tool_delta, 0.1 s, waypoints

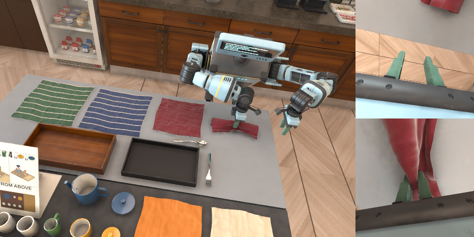R 405 982 903, 0 100 0, -12 0 -99, 14. L 618 903 816, 1 100 1, 12 -1 99, 40. Base. Camera 1010, 6 73 68, 100 -9 0

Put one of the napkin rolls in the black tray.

R499502472501500501494 L500500500500500500500 B500500500
